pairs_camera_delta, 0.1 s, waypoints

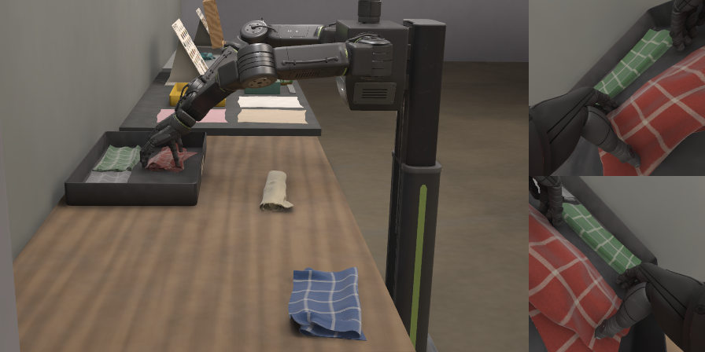R -304 -83 2298, -5 96 27, -100 -3 -7, 73, tips 12 -6 104, 18 80 105, 3 80 106, -11 81 102, -23 79 90. L -298 -37 2136, -6 96 28, 100 5 4, 81, tips 13 10 104, 18 -85 106, 3 -84 105, -11 -84 102, -23 -82 89. Base. Camera 570, 1 -96 -27

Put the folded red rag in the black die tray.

R: position x=-1 y=+2 z=+1 rotation rx=-0.1 ry=-0.2 rz=+0.4 grip=-3 thumb thumb_x=+1 thumb_y=+4 thumb_z=+0 index index_x=+0 index_y=+0 index_z=+0 middle middle_x=+0 middle_y=+0 middle_z=+0 ring ring_x=+0 ring_y=+0 ring_z=+0 little little_x=-1 little_y=+3 little_z=-1 | L: position x=-1 y=+3 z=+1 rotation rx=-0.1 ry=+0.0 rz=+0.3 grip=-26 thumb thumb_x=+0 thumb_y=-22 thumb_z=+4 index index_x=-1 index_y=+10 index_z=+2 middle middle_x=+0 middle_y=+6 middle_z=+1 ring ring_x=+0 ring_y=+5 ring_z=+0 little little_x=+0 little_y=+3 little_z=+1 | base forward=+0 left=-1 turn_left=+0.0
